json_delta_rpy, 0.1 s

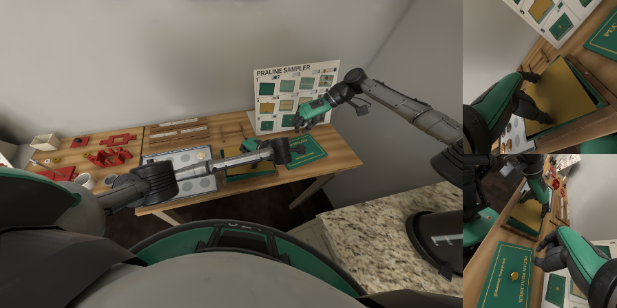R 530 -208 151, 0 -1 -100, -18 98 -1, 4, tips 15 34 125, 16 61 126, 6 44 74, -10 40 66, -21 39 59. L 417 -17 80, -7 25 -97, -93 -36 -2, 96, tips 14 -1 126, 31 -112 121, 11 -112 126, -10 -40 66, -22 -39 60. Base. Head 8 56. Camera 69 10 610, 56 8 -83, 14 -99 0

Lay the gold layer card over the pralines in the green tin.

{"left": {"thumb": {"thumb_x": 1.2, "thumb_y": 0.2, "thumb_z": 0.0}, "index": {"index_x": -1.4, "index_y": -1.8, "index_z": -0.9}, "middle": {"middle_x": 1.7, "middle_y": -0.5, "middle_z": 0.0}}}
